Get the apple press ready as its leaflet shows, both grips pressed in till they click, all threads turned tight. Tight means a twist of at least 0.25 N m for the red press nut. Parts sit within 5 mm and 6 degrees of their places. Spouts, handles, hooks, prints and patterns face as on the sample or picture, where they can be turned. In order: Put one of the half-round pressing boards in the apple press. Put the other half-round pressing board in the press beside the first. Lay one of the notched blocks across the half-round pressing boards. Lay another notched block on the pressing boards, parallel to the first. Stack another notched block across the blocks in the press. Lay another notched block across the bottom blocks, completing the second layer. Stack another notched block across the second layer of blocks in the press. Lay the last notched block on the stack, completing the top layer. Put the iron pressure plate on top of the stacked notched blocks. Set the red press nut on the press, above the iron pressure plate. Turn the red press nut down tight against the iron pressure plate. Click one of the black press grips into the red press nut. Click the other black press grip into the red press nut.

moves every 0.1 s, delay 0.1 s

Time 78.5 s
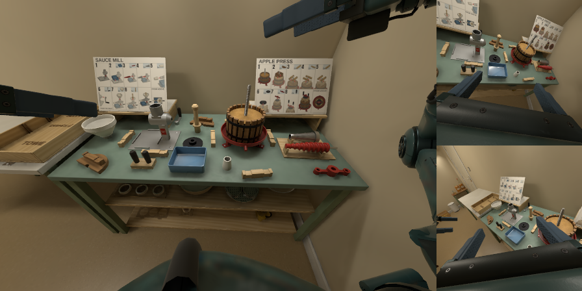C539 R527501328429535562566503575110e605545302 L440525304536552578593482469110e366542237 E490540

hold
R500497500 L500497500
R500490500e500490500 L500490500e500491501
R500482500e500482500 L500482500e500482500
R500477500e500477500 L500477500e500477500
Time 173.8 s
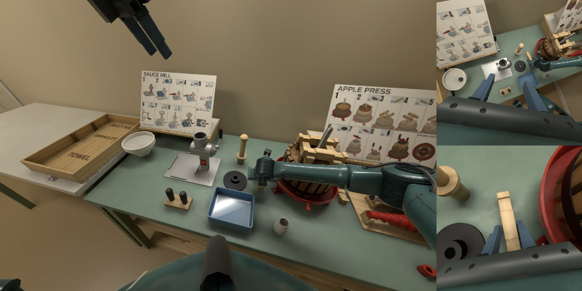C539 R548638356517586548598489485030e599564293 L466512348535587535571500429060e400509290 E500540

hold
hold
hold
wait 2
R500492500
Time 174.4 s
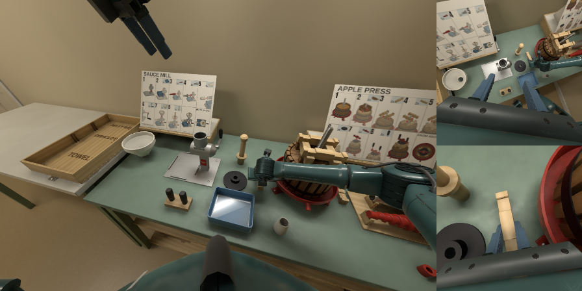C539 R548638356517586548598489484023e599564293 L466512348535587535571500429060e400509290 E500540

R500482500
R500469500
R501461500
R502452499500500501500e511476499
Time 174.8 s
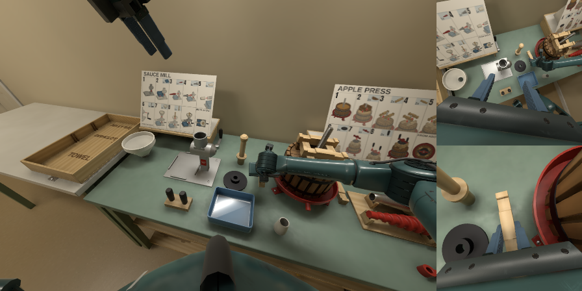C539 R548629355517586548598489485023e601561293 L466512348535587535571500429060e400509290 E500540

R504446498500501501500e512473498
R506444497500501501500e513472496
R508444497500502502500
R511443496
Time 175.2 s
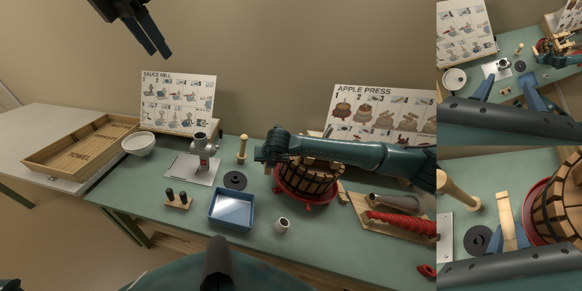C539 R550606355516586548598491484023e606551292 L466512348535587535571500429060e400509290 E500540

R513445494500502501500
R516446493500502501500
R520447492500502502500
R525449490
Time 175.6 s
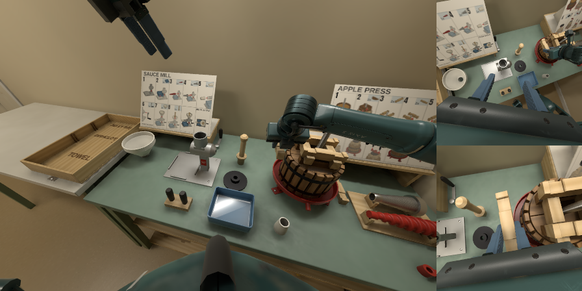C539 R555586352515586548598493481023e612541288 L466512348535587535571500429060e400509290 E500540

R528452489501502501500
R533454488501502501500e519483475
R537459487500502502500
R543465485
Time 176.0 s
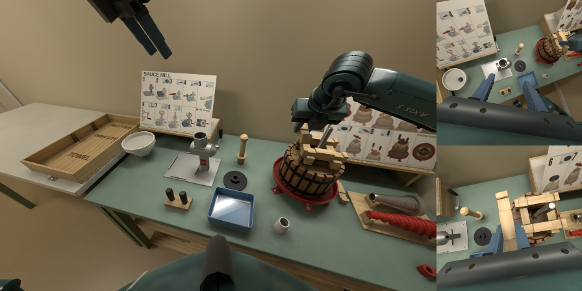C539 R569563347515586548598496479023e619534279 L466512348535587535571500429060e400509290 E500540

R547473485500502501500
R550484486500502501500
R552495489501502502500
R546515496
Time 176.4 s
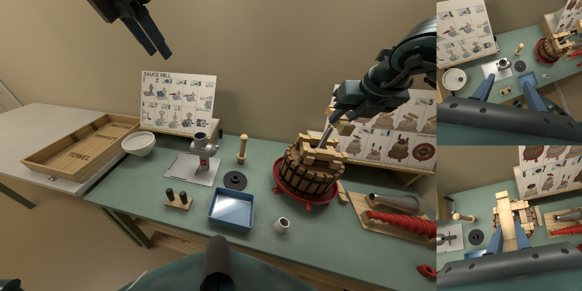C539 R589553341514587548597498476023e628533265 L466512348535587535571500429060e400509290 E500540

R535532503500501501500
R519539509
R505537511500501500500
R497530508
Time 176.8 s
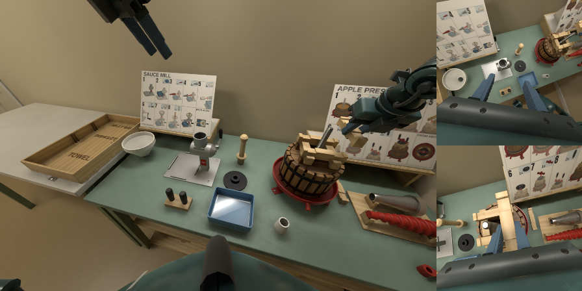C539 R601566343513587548597500475023e632537254 L466512348535587535571500429060e400509290 E500540

R497522505
R498511502
R499504500
hold
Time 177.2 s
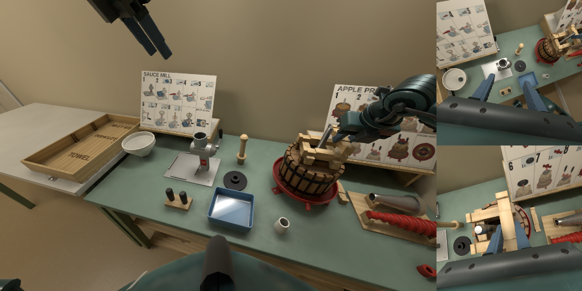C539 R600574345513587548597500474023e632539255 L466512348535587535571500429060e400509290 E500540

hold
R499501501
R498503502499499499500
R498505502
R499505501
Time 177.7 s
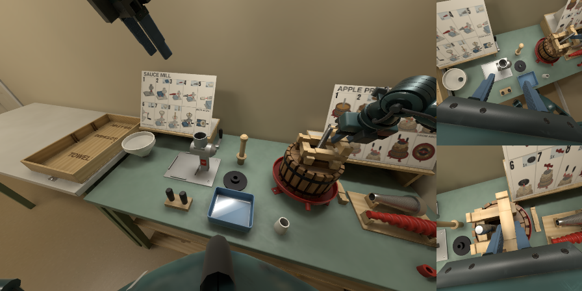C539 R600575345513587548597499475023e631539255 L466512348535587535571500429060e400509290 E500540

R500506500
R500508499
R500510499
R500510500
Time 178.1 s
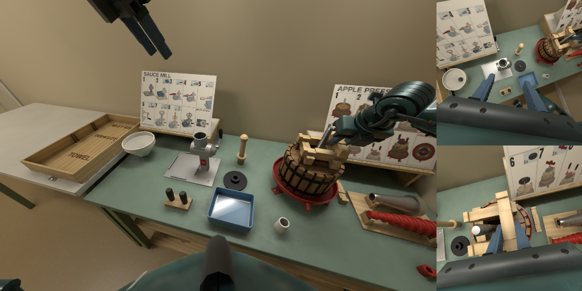C539 R599578345513587547597498475023e631540255 L466512348535587535571500429060e400509290 E500540

R500506500
hold
hold
R500500500500499500510
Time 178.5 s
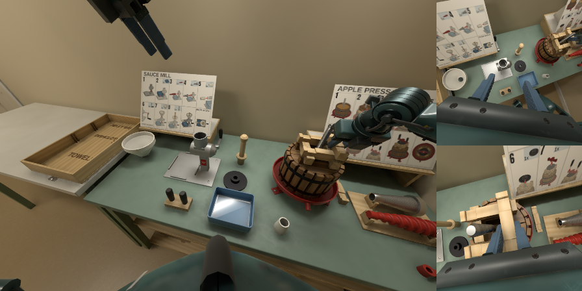C539 R599580345513587548597498475023e632541255 L466512348535587535571500429060e400509290 E500540

R500500500500499500508
hold
hold
R500499500
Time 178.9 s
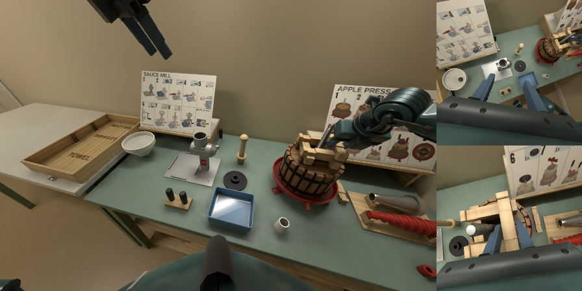C539 R599580345513587548597498476031e632541255 L466512348535587535571500429060e400509290 E500540

R499493497
R498485494
R498480491
R498479490
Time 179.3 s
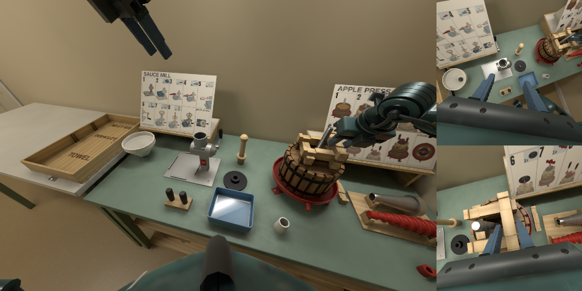C539 R599577344513587548597498476031e632540254 L466512348535587535571500429060e400509290 E500540

R502477489
R509474486500501500503
R520477478500501501500
R530484470
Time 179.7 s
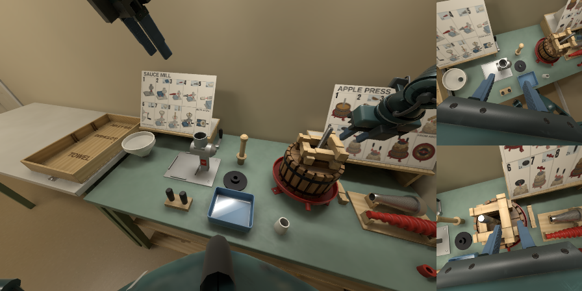C539 R601566338513587548597499476034e633538251 L466512348535587535571500429060e400509290 E500540

R538494466500500502500
R541502466
R543511466500500502500e499508447 Le500501500
R543517468500500502500
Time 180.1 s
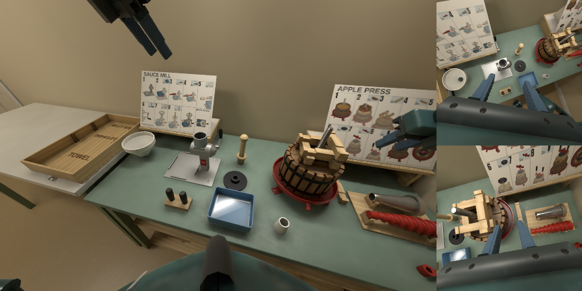C539 R617564324512587548597501475034e635539232 L466512348535587535571500429060e400509290 E500540

R543523473501500502500
R541529477500500502500
R537536483501500502500
R532542489501501502500
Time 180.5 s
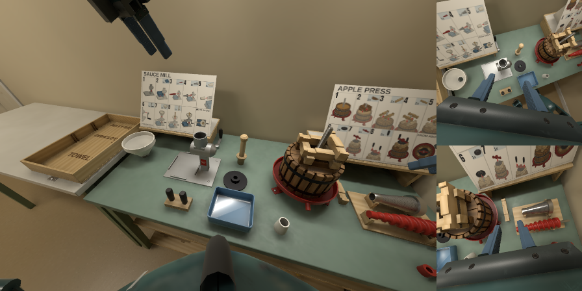C539 R635574313509587549597504476034e632541214 L466512348535587535571500429060e400509290 E500540

R525547499e498502497
R516550510500500502500e502502510
R504550520500500502500e505502522
R496548527501501502500
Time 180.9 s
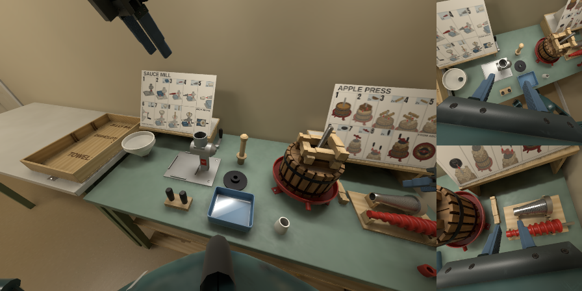C539 R644594314506587549597507475034e632542211 L466511347535587535571500429060e400509290 E500540

R487542533
R482539535501500501500
R479534535501500501500
R480529532
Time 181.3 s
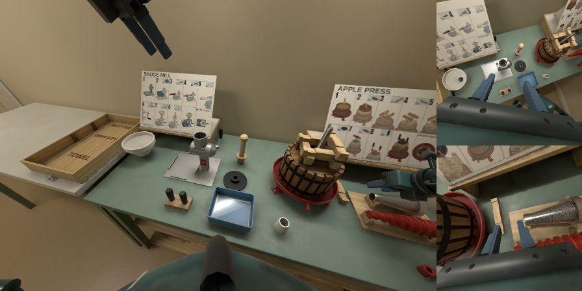C539 R639612328504586550596510475034e634541226 L466512348535587536571500429060e400509290 E500540

R483521525
R489514516
R494507508
hold
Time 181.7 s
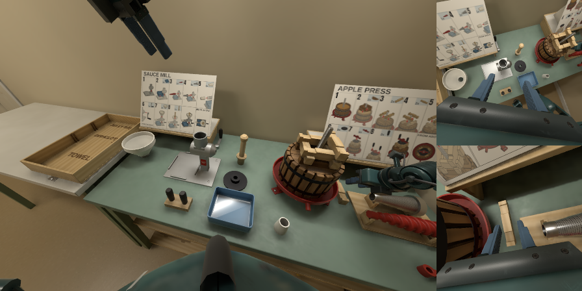C539 R632621337504586551596510475034e634542239 L466512348535587536571500429060e400509290 E500540

R500500500
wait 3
R497505501
R494510503
R493513504500499500500
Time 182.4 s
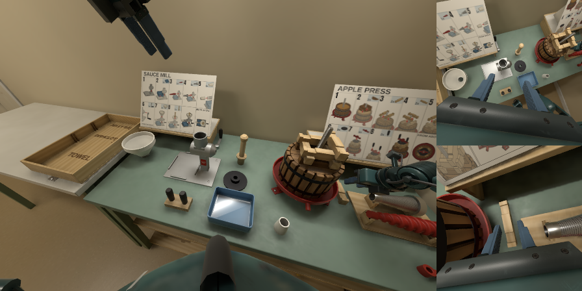C539 R632622337504586551596510475034e634543241 L466512348535587536571500429060e400509290 E500540

R493513504
R495513503
R497513502
R499511502
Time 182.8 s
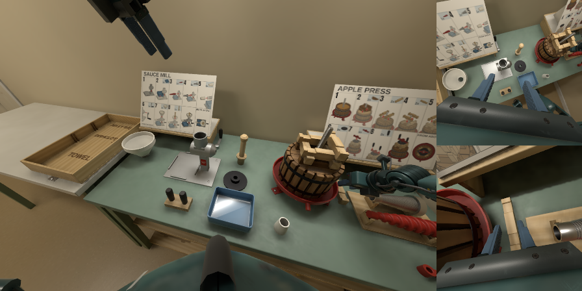C539 R629626339504586551596510476034e634544245 L466512348535587535571500429060e400509290 E500540

R501511501
R501510502
R500510502
R500510502
